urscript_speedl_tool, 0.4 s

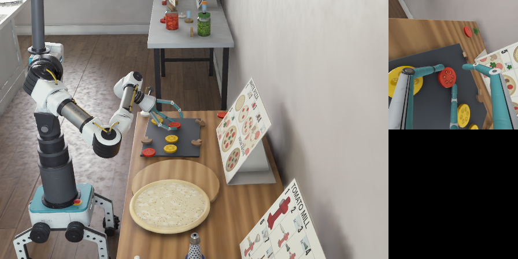R -82 1033 1852, 76 64 12, 45 -38 -81, 58, tips 0 -34 199, 30 17 200, -32 22 200. Base. Camera 1066, 0 50 86, 100 0 0

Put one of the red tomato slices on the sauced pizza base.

speedl(in_tool([0.027, 0.016, -0.025, 0.00, 0.00, 0.00]), a=5)
rq_move(170)
set_thumb([0.000, 0.000, 0.000])
set_index([-0.003, 0.000, 0.000])
set_middle([-0.001, -0.004, -0.002])
set_base([0.000, 0.000, 0.000])
